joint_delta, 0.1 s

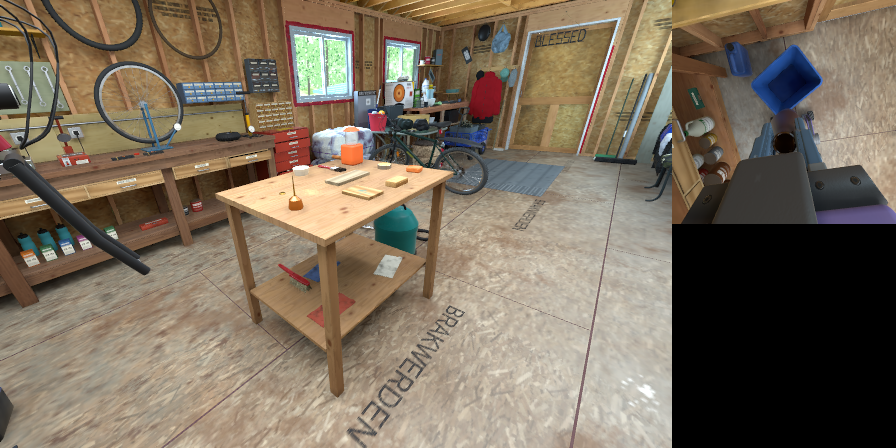R joints -2 7 5 32 -25 7 19, 481 2 1030, 21 0 -98, 1 -100 0, 29. Torso joints 145. Base. Camera -743 -247 1289, -64 -64 -42, -69 72 -5

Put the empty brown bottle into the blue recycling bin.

R500498501499503503496471 T476 B500500500
